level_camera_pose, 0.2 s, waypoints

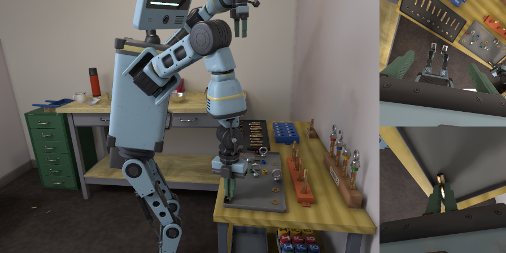R 109 529 851, 0 100 0, 89 0 -45, 9. L 238 22 1393, 1 100 0, 10 0 -99, 110. Base. Camera 558, -2 31 95, 100 6 0
R527632463500600500589500455009 L559505598501600500510500401110 B500500500

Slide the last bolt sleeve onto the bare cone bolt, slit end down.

R528633463500600500589500455009 L560505598
